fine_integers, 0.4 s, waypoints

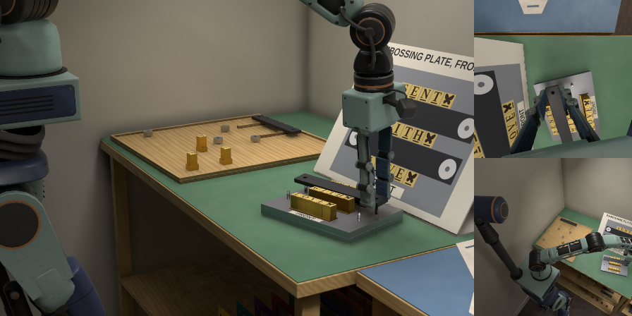R 496 -456 64, 9 4 -99, -96 -28 -10, 30. Base. Camera -292 -1476 498, 44 85 -28, 89 -46 -2
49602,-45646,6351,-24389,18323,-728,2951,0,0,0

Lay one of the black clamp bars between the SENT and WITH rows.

49974,-45552,5579,-25054,18857,191,25,-12,-3,0
